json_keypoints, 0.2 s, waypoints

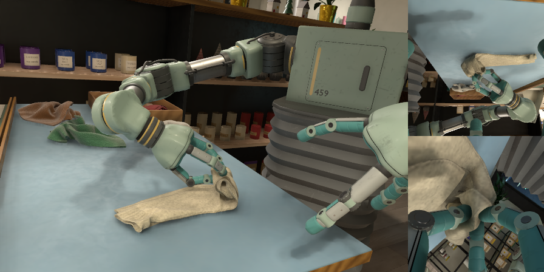R 441 -161 63, -52 71 -47, -28 38 88, 7, tips 0 -13 145, 9 6 144, -8 6 144. L 556 66 152, -30 -57 -77, 94 -6 -32, 142, tips 0 82 147, 71 -41 147, -71 -41 147. Base. Camera 996 91 320, -85 -45 -28, -50 86 10
{"right": {"points": [503.8, -246.2, 120.1, 444.7, -166.4, 51.4, 437.2, -156.2, 75.0], "thumb": [0.0, -13.3, 144.9], "index": [9.1, 6.0, 143.8], "middle": [-8.1, 5.9, 144.3]}, "left": {"points": [591.9, 134.3, 244.3, 632.5, 61.3, 126.0, 479.4, 71.5, 178.2], "thumb": [0.0, 81.8, 146.9], "index": [70.7, -40.9, 146.6], "middle": [-70.7, -40.7, 146.8]}, "base": [0.0, 0.0, 0.000]}

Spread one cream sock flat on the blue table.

{"right": {"points": [509.9, -249.2, 119.3, 447.9, -170.2, 52.9, 442.0, -162.6, 70.4], "thumb": [0.0, -5.8, 141.5], "index": [1.6, 1.0, 139.3], "middle": [0.6, -0.2, 139.1]}, "left": {"points": [591.7, 134.5, 244.3, 632.4, 61.4, 126.1, 479.2, 71.6, 178.3]}}
